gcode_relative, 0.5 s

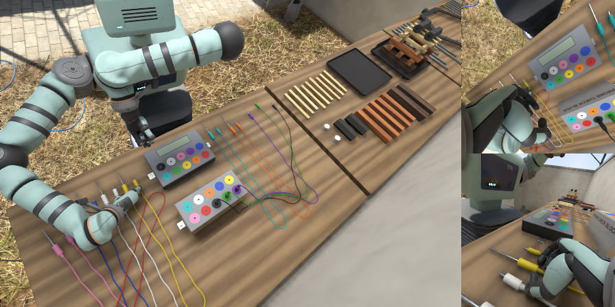R 480 -225 823, -56 -7 -83, -13 99 0, 11, tips 14 23 91, 15 56 92, 5 37 63. L 463 -98 1038, 89 23 -40, 30 36 88, 10, tips 14 -23 91, 15 -56 92, 5 -36 62. Base. Camera 794 -104 1584, -35 32 -88, 46 88 14

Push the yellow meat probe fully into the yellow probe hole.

T1 G91 G1 X-8.2 Y-1.2 Z-4.1 A0.0 B0.0 C0.0 S10.3
T2 G91 G1 X0.0 Y0.0 Z0.0 A0.0 B0.0 C0.0 S10.2
